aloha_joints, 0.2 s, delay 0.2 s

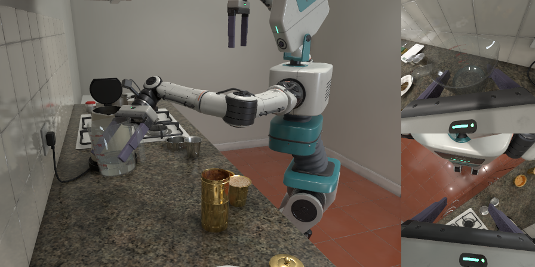R joints 160 -10 -112 47 -17 115 -120, 300 56 431, 0 0 -100, 0 100 0, 128. L joints 123 83 -118 94 -140 97 80, 418 720 159, 8 80 -59, 97 -19 -13, 115. Torso joints 349. Camera -182 1325 492, 43 -84 -32, -89 -46 0
[2.146, 1.452, -2.052, 1.649, -2.444, 1.692, 1.394, 0.90, 2.785, -0.173, -1.962, 0.816, -0.293, 2.012, -2.098, 1.00, 0.349]

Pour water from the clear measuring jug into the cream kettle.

[2.165, 1.328, -2.014, 1.640, -2.367, 1.745, 1.129, 0.82, 2.788, -0.170, -1.961, 0.823, -0.292, 2.009, -2.097, 1.00, 0.349]
